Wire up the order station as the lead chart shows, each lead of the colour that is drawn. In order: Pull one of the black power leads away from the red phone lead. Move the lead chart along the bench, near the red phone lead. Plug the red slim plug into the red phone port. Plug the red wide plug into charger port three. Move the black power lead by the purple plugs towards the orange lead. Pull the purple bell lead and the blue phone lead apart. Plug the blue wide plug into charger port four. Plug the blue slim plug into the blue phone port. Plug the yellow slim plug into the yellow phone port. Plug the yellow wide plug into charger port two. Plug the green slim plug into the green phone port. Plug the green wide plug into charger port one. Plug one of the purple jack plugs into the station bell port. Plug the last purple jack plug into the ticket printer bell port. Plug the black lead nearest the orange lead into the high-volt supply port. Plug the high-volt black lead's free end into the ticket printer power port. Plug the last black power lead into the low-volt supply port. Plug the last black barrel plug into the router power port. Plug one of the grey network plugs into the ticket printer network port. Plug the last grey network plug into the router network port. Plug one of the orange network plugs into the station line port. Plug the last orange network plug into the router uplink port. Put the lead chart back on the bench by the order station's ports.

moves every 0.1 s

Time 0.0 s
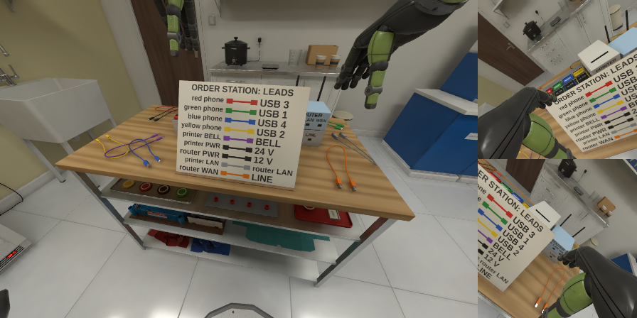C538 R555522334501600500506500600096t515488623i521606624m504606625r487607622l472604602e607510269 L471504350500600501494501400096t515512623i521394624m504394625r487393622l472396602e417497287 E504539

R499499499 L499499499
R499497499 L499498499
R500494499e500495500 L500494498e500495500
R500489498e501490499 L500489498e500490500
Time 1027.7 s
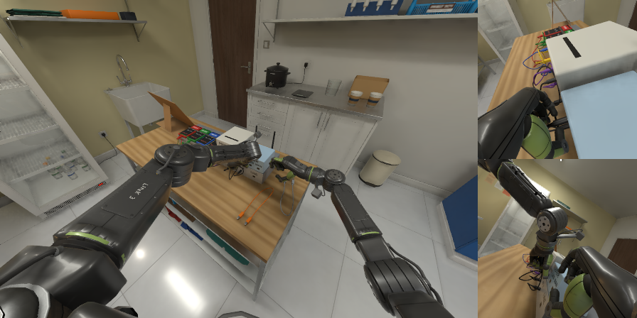C538 R533616373437570533447429547017t517524606i517570608m506543575r490541566l479540559e581603274 L500632402524592531588493453011t518472606i518435608m506456574r490460566l478461559e456564325 E516539

L500500498
L500501498t500495500i500505500
hold
L499499499i500505500
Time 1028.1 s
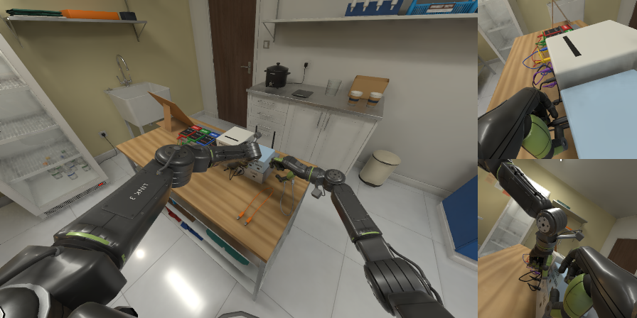C538 R533616373437570533447429547017t517524606i517570608m506543575r490541566l479540559e581603274 L500632402524592531588493453005t518468606i518439608m506456574r490460566l478461559e456565325 E516539

Lt500498500i501505500
Lt500503500i501505500
Li501505500
Li500505500
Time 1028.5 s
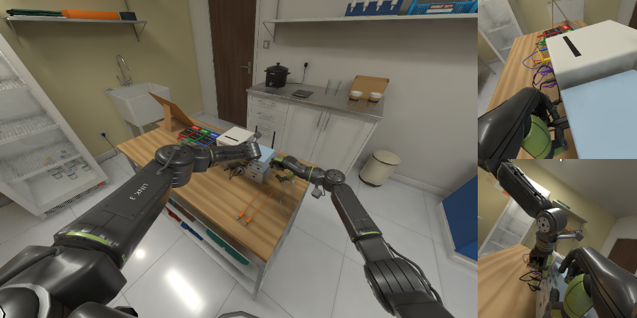C538 R533616373436570533447429547017t517524606i517570608m506543575r490541566l479540559e581603274 L500632402524592531588493453004t517470606i519445608m506456574r490460566l478461559e456565325 E516539

Li500505500
Lt500498499i500502498
Lt501490496i502508494m500500498r500499498l501500499
Lt502483492i503514490m500500497r500500497l501500497
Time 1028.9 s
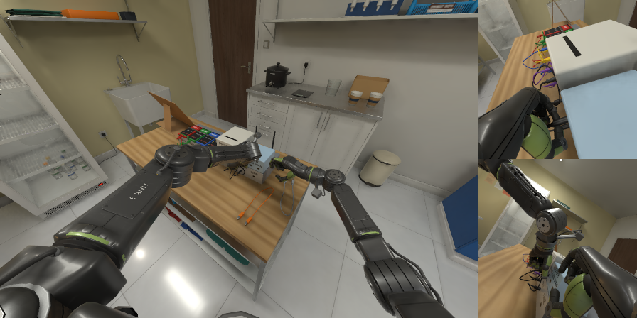C538 R533616373436570533447429547017t517524606i517570608m506543575r490541566l479540559e581603274 L500633402524592531588493453000t518467606i520448607m506456573r490460565l479461558e456565325 E516539

Lt503479489i504518487m500500497r500500497
Lt503480489i504518487m500500497r500500497l501500497
Lt503480488i504518487m500500497r500500497
Lt502481489i504517488m500500497r500500497l500499498
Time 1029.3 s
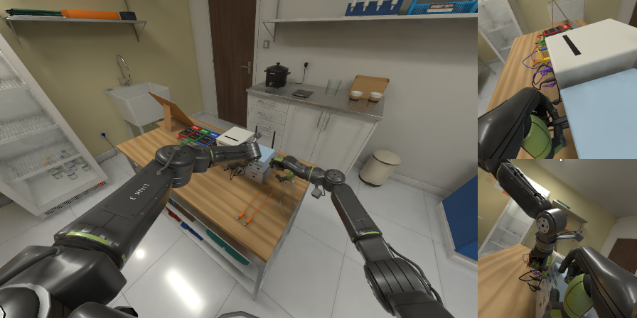C538 R533616373436570533447429547017t517524606i517570608m506543575r490541566l479540559e581603273 L500633402524592531588493453000t517464606i520452606m507455569r490460561l479461555e456565325 E516539

Lt502484492i503513492m500500497r500500497l500500498
Lt502484492i503512492m500500497r500500497l500500498
Lt503482490i504514489m500500497l500499498
Lt503480488i504516486m500500497r499499498
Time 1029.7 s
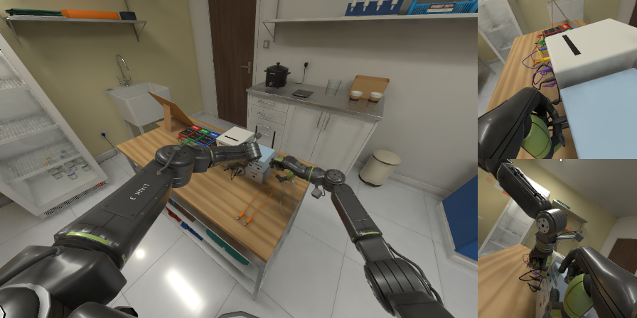C538 R533616373436570533447429547017t517524606i517570608m506543575r490541566l479540559e581603273 L500633402524592531588493453000t517462606i520453607m507454566r491460558l479460552e456565325 E516539

Lt504478486i505517484l500499499
L499494498l500499499
Lr500499499
hold
Lr500498499
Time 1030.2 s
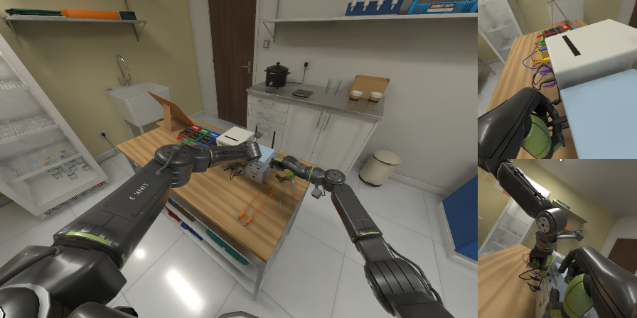C538 R533616373436570533447429547017t517524606i517570608m506543575r490541566l479540559e581603273 L500633402524592531588493453000t516462606i520453607m507454565r490458556l478458551e456565325 E516539

Lm500501498
L499495499500499499500
L500495499501498499500
L501494500501498499500i505518483
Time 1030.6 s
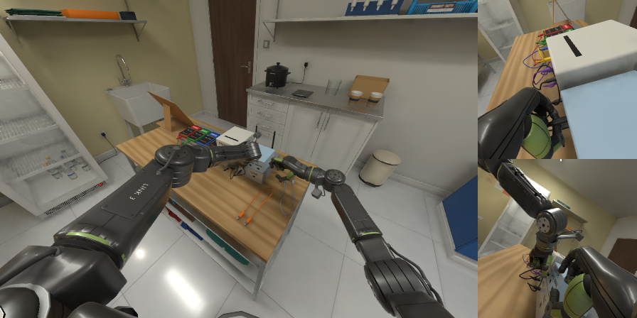C538 R533616373437570533447429547017t517524606i517570608m506543575r490541566l479540559e581603273 L500633402524592532589493454000t516462606i520453608m507454565r490457556l478458551e456565325 E516539

L502494500501498499500
L503493501
L504494501500499499500
L504494502500499499500
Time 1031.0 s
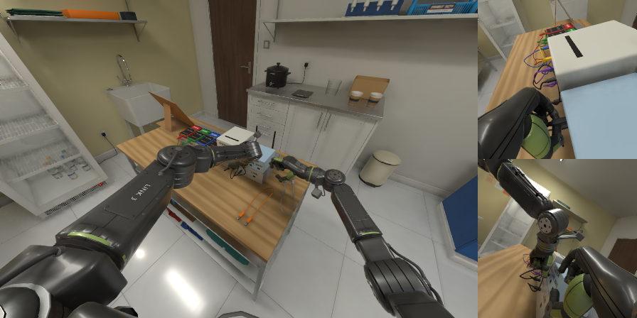C538 R534616373437570533447429547017t517524606i517570608m506543575r490541566l479540559e581603274 L501632403524591533589492456000t515462606i520453608m507453564r490457556l478458551e458565325 E516539

L504494502500499499500
hold
hold
hold
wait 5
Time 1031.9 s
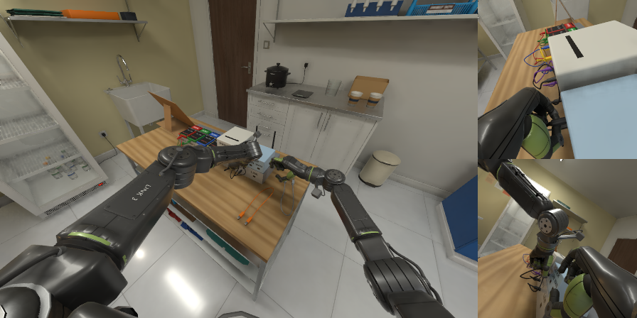C538 R534616374437570533447429547017t517524606i517570608m506543575r490541566l479540559e581603274 L501633403525591533590491457000t515461606i520453608m507453564r490457556l478458551e458566325 E516539

hold
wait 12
L503494500
L502494498
L501494498t505486491i503510490m500501501r500501502l500501501
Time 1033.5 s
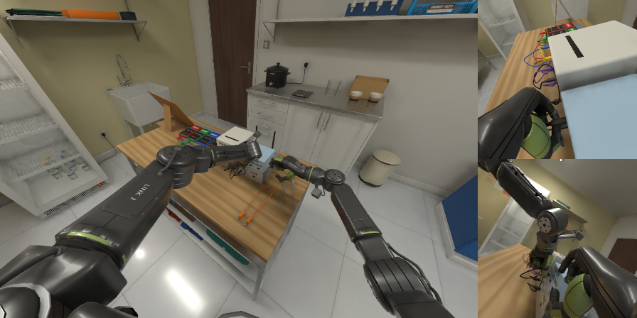C538 R534616373437570533447429547017t517524606i517570608m506543575r490541566l479540559e581603274 L500632403525591533590491457000t515461606i520453608m507453564r490457556l478458551e457565325 E516539

Lt503499497i500495497m500503504r500501504l501502505
Lt503509500i498483500m500503509r500503507
Lt503511502i498483501m500502507r500502508l501501506
Lt504509501i498486502m500501506r500501507
